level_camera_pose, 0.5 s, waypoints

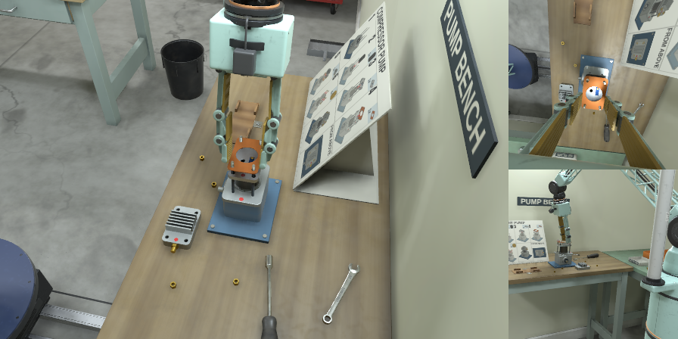R -4 540 544, -4 98 -22, 98 -1 -21, 57. Base. Camera 725, 2 74 68, 100 -2 0
R499635386496598478598499479057 B500500500

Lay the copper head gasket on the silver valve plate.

R499638386496598478598499479048
